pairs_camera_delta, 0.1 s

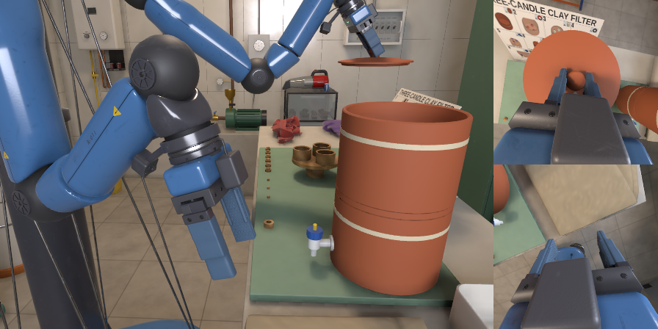R -16 103 416, 33 92 19, -28 29 -91, 75. L 357 -315 936, 58 78 25, -5 33 -94, 33. Base. Camera 1223, -1 -94 -33

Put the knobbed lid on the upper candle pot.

R: position x=-1 y=+0 z=+0 rotation rx=+0.1 ry=+0.0 rz=-0.1 | L: position x=-10 y=+13 z=-50 rotation rx=-0.1 ry=+0.9 rz=-1.0 grip=-33 | base forward=+0 left=+0 turn_left=+0.0
